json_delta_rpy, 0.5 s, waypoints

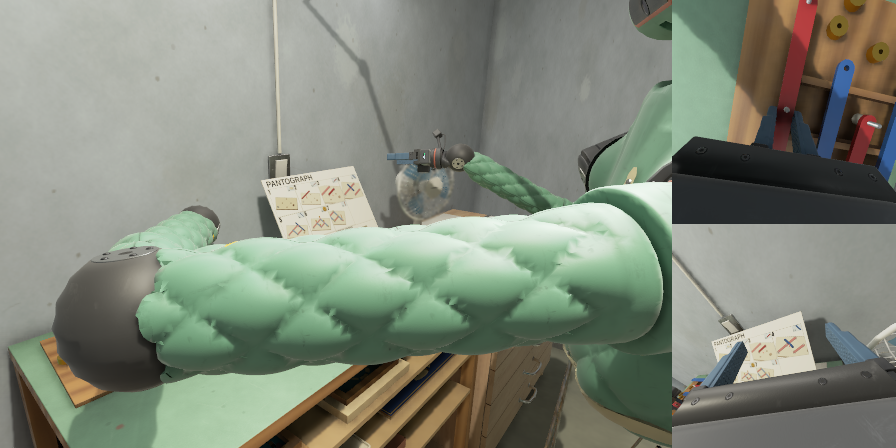R 623 -668 1182, 100 -3 -7, -5 -97 -23, 110. L 887 117 919, 14 33 -93, 92 -39 0, 21. Camera 308 676 1345, 35 -89 -28, -93 -37 0

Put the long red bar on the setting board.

{"right": {"position": {"x": 0.4, "y": 0.2, "z": -0.1}}, "left": {"position": {"x": -2.0, "y": -4.1, "z": 44.6}, "rotation": {"roll": -0.3, "pitch": -0.2, "yaw": -2.5}, "grip": 0.00}}
